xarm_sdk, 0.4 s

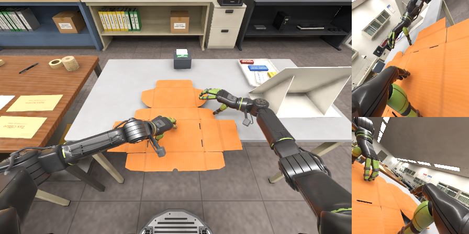R 616 -161 839, 32 63 -71, 31 64 71, 96, tips 13 -14 122, 21 102 125, 4 107 125, -13 106 121, -28 104 102. L 467 46 798, 22 2 -98, -68 72 -14, 96, tips 13 16 121, 21 -106 124, 4 -107 126, -13 -107 122, -28 -103 103. Base. Head 0 50. Camera 100 -1 1364, 64 0 -77, 0 -100 0
right.set_servo_cartesian([616.0, -161.1, 839.1, 135.1, 0.5, 153.7])
right.set_gripper_position(850)
right.move_thumb(12.9, -13.6, 122.1)
right.move_index(20.9, 101.7, 125.5)
right.move_middle(4.0, 106.5, 125.1)
right.move_ring(-12.5, 106.5, 121.4)
right.move_little(-28.4, 104.1, 102.3)
left.set_servo_cartesian([466.9, 46.1, 798.0, -171.8, 9.7, -135.0])
left.set_gripper_position(850)
left.move_thumb(13.2, 16.3, 121.4)
left.move_index(21.1, -105.5, 124.3)
left.move_middle(3.9, -106.7, 125.5)
left.move_ring(-12.5, -107.0, 122.0)
left.move_little(-27.5, -103.3, 102.8)
base.move(0.0, 0.0, 0.0)
head.move(0.0, 50.1)

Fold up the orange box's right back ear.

right.set_servo_cartesian([615.2, -153.6, 845.4, 134.9, 0.3, 153.8])
right.move_thumb(16.3, -11.2, 122.8)
right.move_index(21.1, 105.6, 123.7)
right.move_middle(4.0, 105.7, 125.3)
right.move_ring(-12.5, 106.6, 121.4)
right.move_little(-28.4, 104.3, 102.2)
left.set_servo_cartesian([465.7, 46.1, 795.2, -170.4, 10.9, -134.9])
left.set_gripper_position(812)
left.move_thumb(16.4, 8.8, 124.0)
left.move_index(21.0, -104.8, 124.5)
left.move_middle(4.0, -106.1, 125.0)
left.move_ring(-12.5, -107.2, 121.9)
left.move_little(-27.7, -104.9, 102.3)
head.move(0.1, 50.0)
